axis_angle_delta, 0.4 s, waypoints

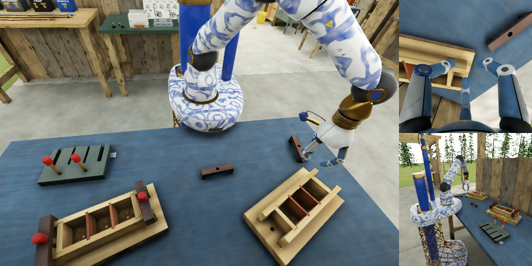R 450 303 121, 1 -2 -100, -12 99 -2, 42, tips 0 -30 147, 25 14 146, -25 14 146. Base. Camera 721 -135 570, -68 15 -72, 17 99 4

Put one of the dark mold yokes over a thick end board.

position: -8.9 5.1 -1.9; rotation: 0.09 0.02 -1.00 16.2; gripper: 4.9; thumb: 0.0 -0.3 0.0; index: 0.4 0.2 0.0; middle: -0.4 0.2 0.0
base: 0.0 0.0 0.0
